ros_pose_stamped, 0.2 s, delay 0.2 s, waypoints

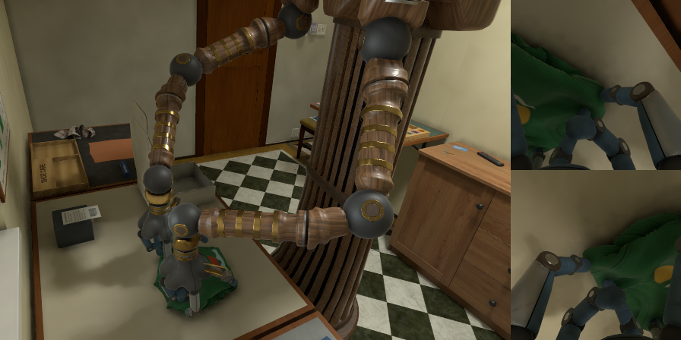R 646 114 793, 0 0 -100, -14 99 0, 32, tips 0 -25 177, 146 0 157, 0 27 179, 26 0 113. L 616 321 794, 0 0 -100, -13 99 0, 32, tips 0 24 177, 146 0 157, 0 -27 179, 26 0 113. Base. Camera 759 968 1568, -38 -80 -47, -92 38 9
right_pose: {position: {x: 0.6461, y: 0.1139, z: 0.7930}, orientation: {x: 0.068, y: -0.998, z: 0.000, w: 0.001}}
right_gripper: {position: 0.0324}
right_thumb: {thumb_x: 0.0000, thumb_y: -0.0245, thumb_z: 0.1767}
right_index: {index_x: 0.1463, index_y: 0.0000, index_z: 0.1573}
right_middle: {middle_x: -0.0001, middle_y: 0.0274, middle_z: 0.1785}
right_ring: {ring_x: 0.0258, ring_y: 0.0000, ring_z: 0.1134}
left_pose: {position: {x: 0.6164, y: 0.3208, z: 0.7939}, orientation: {x: -0.067, y: 0.998, z: -0.001, w: 0.002}}
left_gripper: {position: 0.0316}
left_thumb: {thumb_x: 0.0000, thumb_y: 0.0242, thumb_z: 0.1771}
left_index: {index_x: 0.1455, index_y: 0.0000, index_z: 0.1574}
left_middle: {middle_x: -0.0005, middle_y: -0.0271, middle_z: 0.1790}
left_ring: {ring_x: 0.0258, ring_y: 0.0000, ring_z: 0.1135}
base: {forward: 0.0000, left: 0.0000, turn_left: 0.000}

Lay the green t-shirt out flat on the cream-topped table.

right_pose: {position: {x: 0.6452, y: 0.1145, z: 0.7873}, orientation: {x: 0.073, y: -0.997, z: -0.002, w: -0.001}}
right_gripper: {position: 0.0314}
right_thumb: {thumb_x: 0.0000, thumb_y: -0.0249, thumb_z: 0.1767}
right_index: {index_x: 0.1455, index_y: 0.0000, index_z: 0.1579}
right_middle: {middle_x: -0.0001, middle_y: 0.0275, middle_z: 0.1785}
right_ring: {ring_x: 0.0254, ring_y: 0.0000, ring_z: 0.1128}
left_pose: {position: {x: 0.6170, y: 0.3207, z: 0.7880}, orientation: {x: -0.063, y: 0.998, z: -0.001, w: 0.001}}
left_gripper: {position: 0.0324}
left_thumb: {thumb_x: 0.0000, thumb_y: 0.0242, thumb_z: 0.1761}
left_index: {index_x: 0.1454, index_y: 0.0000, index_z: 0.1575}
left_middle: {middle_x: -0.0005, middle_y: -0.0280, middle_z: 0.1799}
left_ring: {ring_x: 0.0255, ring_y: 0.0000, ring_z: 0.1129}
base: {forward: 0.0003, left: 0.0003, turn_left: 0.000}
